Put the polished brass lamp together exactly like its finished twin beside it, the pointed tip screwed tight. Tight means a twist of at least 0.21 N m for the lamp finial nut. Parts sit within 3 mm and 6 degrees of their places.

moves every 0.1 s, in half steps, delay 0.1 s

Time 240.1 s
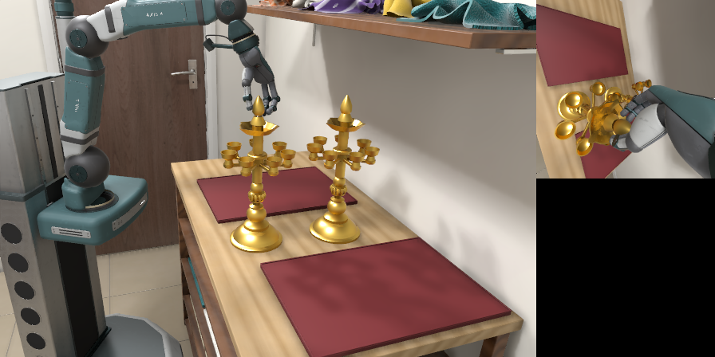C523 R500565514502584446563541566039t515520625i521574625m504574625e397528527

R494500499470396526500
R491498496474396525500
R493498493479394527500
R494498491483394526500
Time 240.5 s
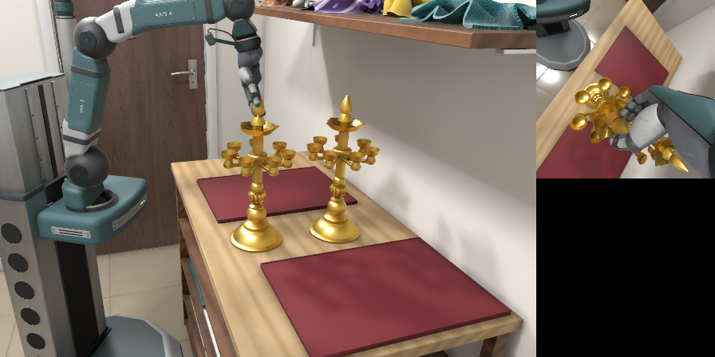C523 R500565513532574441495564577039t515520625i521574625m504574625e402529527

R496498489489396525500
R496498489494408524500
R498496490498426519500t500507500i500495500m500494500
R501498494500458510500t500512500i500489500m500488500
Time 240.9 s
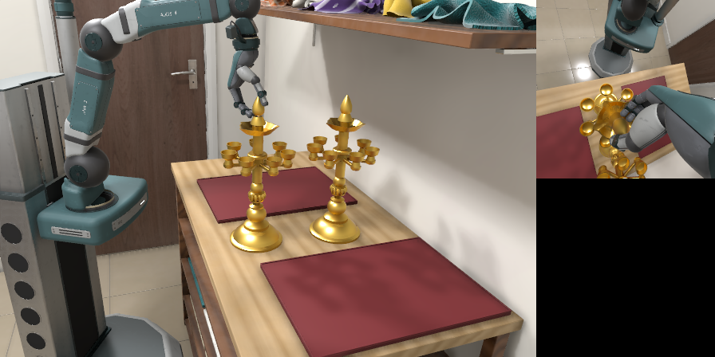C523 R499565513553576463441564548039t515520625i521574625m504574625e406530527

Ri500489500m500489500
R500500500500498500500t500502499i500502500m500502500
Rt500508497i500500499m501503499
Rt501515495i500495498m501500498
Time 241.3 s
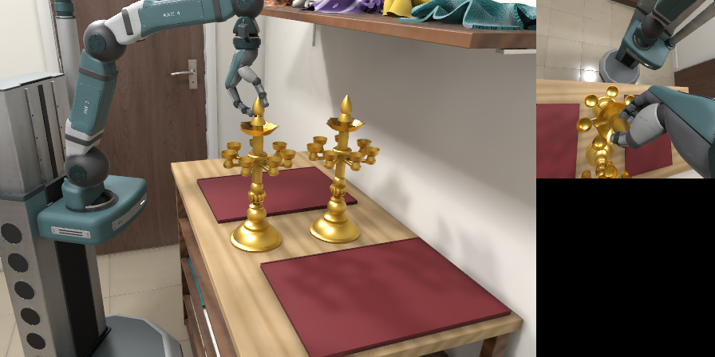C523 R499564512556580477426560530028t515524625i521568626m504566626e408530526

R500500502500506500500t501516496i499492498m500497498
R499500504500532500500t501516496i499491498m500495499
R502500508500562500500
R504500511500590500500
